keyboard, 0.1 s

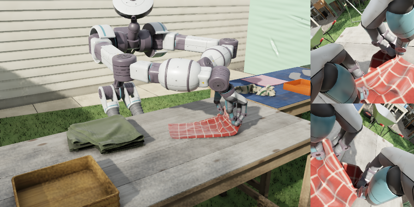R 357 510 1185, 0 100 -1, 91 1 42, 0, tips 22 57 152, 30 74 153, 6 59 152. L 337 511 1310, -1 100 0, -99 -1 15, 0, tips 23 -50 151, 29 -70 154, 6 -70 153. Base. Camera 1383, -1 33 94, 100 2 0

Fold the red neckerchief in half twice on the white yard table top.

R> a1 r4 w1 L> a1 r3
